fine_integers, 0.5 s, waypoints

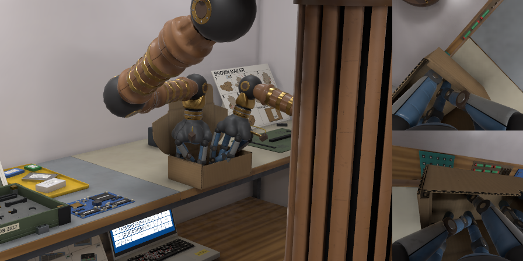R 725 -230 830, 12 29 -95, 36 88 31, 0, tips 0 26 162, 35 6 190, -1 34 190, -33 5 190. L 685 -69 836, -1 6 -100, -21 98 6, 0, tips 0 -32 157, 31 -1 190, -1 -37 190, -30 0 189. Base. Camera -886 923 1412, 82 -53 -23, -54 -84 1
72546,-22961,83001,5818,29855,4791,0,0,2622,16160,3548,621,19009,-99,3442,18982,-3257,515,18982,68504,-6871,83622,3264,-31208,-962,0,0,-3167,15703,3115,-86,18962,-108,-3696,18988,-3046,10,18938,0,0,0

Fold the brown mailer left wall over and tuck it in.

72534,-22890,81429,5801,29934,4460,0,0,2701,16090,3448,-879,19009,-99,3317,19005,-3881,-699,19107,68460,-6100,81451,3385,-31127,-960,0,0,-2720,15930,3275,1,18971,-108,-2997,18788,-3302,732,19017,0,22,4
